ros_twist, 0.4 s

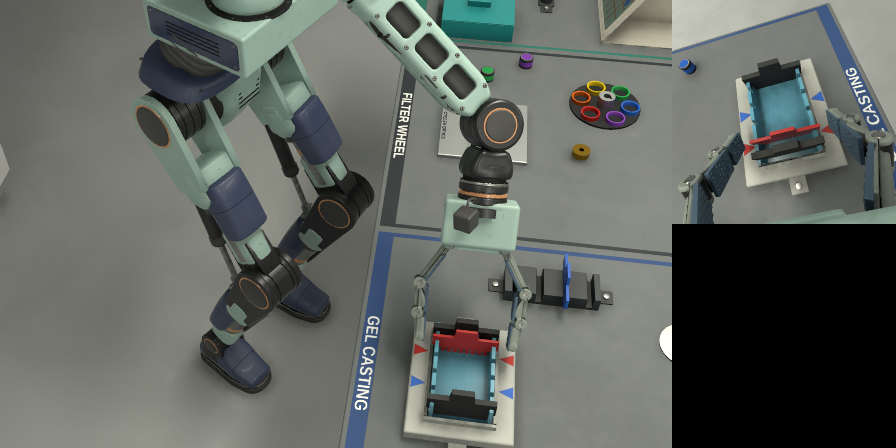R 642 -320 860, 27 -55 -79, -89 -45 0, 108. Base. Camera 914 -1009 1850, -39 56 -73, 82 57 0

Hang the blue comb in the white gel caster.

twist: {linear: {x: 0.002, y: 0.008, z: 0.080}, angular: {x: 0.00, y: 0.00, z: 0.08}}
gripper: {position: 0.108}
cmd_vel: {linear: {x: 0.000, y: 0.000}, angular: {z: 0.000}}
